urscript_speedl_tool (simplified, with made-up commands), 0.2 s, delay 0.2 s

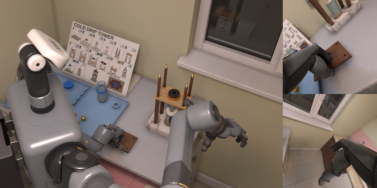R 284 977 733, 0 100 0, 92 0 40, 96, tips 17 -13 122, 29 106 123, 6 107 125, -18 107 121. L -77 1515 1118, -10 99 5, -45 0 -89, 22, tips 17 -28 124, 25 -66 124, 6 -67 124, -13 -41 66. Base. Camera 2315, 2 72 69, 100 -3 0

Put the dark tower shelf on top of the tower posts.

right: speedl(in_tool([0.000, 0.000, 0.000, 0.00, 0.00, 0.00]), a=5)
right: rq_move(0)
right: set_thumb([0.000, 0.000, 0.000])
right: set_index([0.000, 0.000, 0.000])
right: set_middle([0.000, 0.000, 0.000])
right: set_ring([0.000, 0.000, 0.000])
left: speedl(in_tool([-0.005, 0.000, -0.046, 0.00, 0.00, 0.00]), a=5)
left: rq_move(241)
left: set_thumb([-0.004, 0.024, 0.016])
left: set_index([0.000, -0.005, 0.003])
left: set_middle([0.000, 0.000, 0.006])
left: set_ring([0.000, 0.000, -0.013])
set_base([0.000, 0.000, 0.00])
